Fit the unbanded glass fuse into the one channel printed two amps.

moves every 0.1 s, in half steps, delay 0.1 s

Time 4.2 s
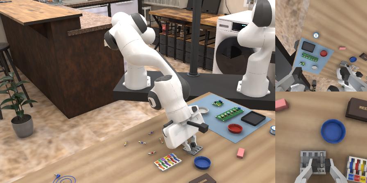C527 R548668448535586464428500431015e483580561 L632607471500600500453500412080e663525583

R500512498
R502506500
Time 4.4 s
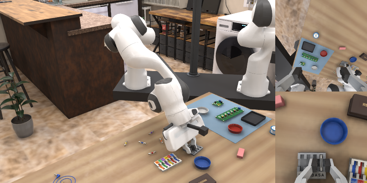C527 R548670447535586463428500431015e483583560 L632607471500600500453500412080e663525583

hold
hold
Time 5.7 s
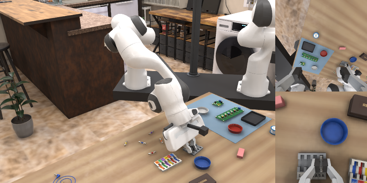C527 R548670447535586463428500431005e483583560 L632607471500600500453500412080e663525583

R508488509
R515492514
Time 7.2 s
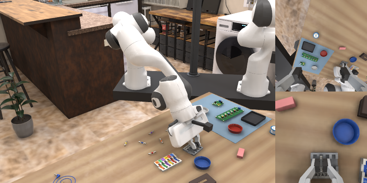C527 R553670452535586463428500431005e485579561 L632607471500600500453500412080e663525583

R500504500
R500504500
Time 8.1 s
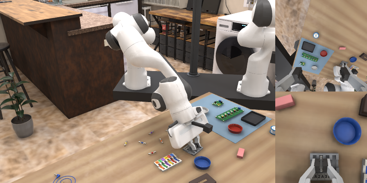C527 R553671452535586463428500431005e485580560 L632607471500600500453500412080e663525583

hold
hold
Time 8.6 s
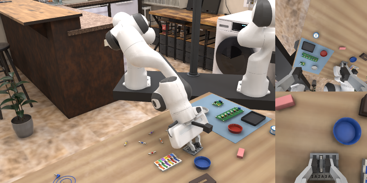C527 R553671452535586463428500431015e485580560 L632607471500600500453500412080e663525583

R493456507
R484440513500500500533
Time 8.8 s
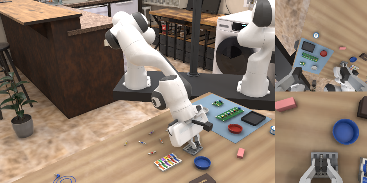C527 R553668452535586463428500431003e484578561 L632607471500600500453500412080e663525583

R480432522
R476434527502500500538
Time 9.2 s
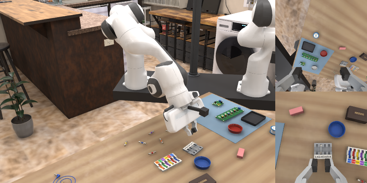C527 R548654456535586463428500431026e479567567 L632607471500600500453500412080e663525583

R490480510
R497490505
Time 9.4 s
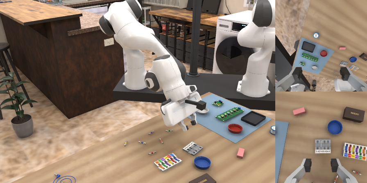C527 R546650458535586463428500431041e477563569 L632607471500600500453500412080e663525583

R498498502500500500500
hold
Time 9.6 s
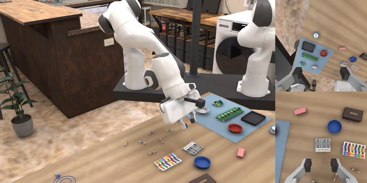C527 R546649459535586463428500431041e477562570 L632607471500600500453500412080e663525583

R500500500
hold
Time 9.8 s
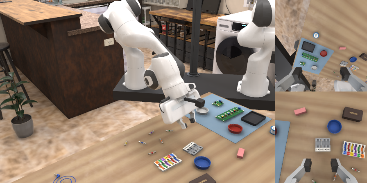C527 R546649459535586463428500431041e477562570 L632607471500600500453500412080e662525583

hold
hold
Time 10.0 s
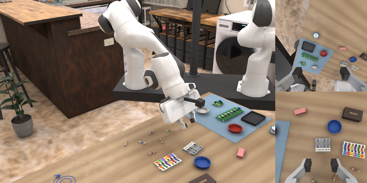C527 R546648459535586463428500431041e477562570 L632607471500600500453500412080e663525583

hold
hold
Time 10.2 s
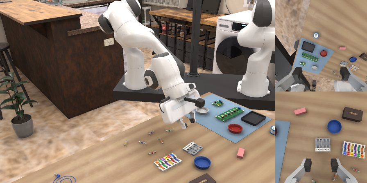C527 R546648459535586463428500431041e477562570 L632607471500600500453500412080e663525583

hold
hold
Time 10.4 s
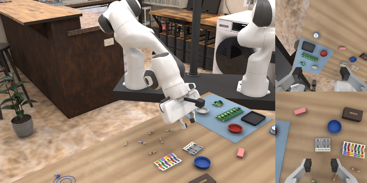C527 R546648459535586463428500431041e477562570 L632607471500600500453500412080e663525583

done
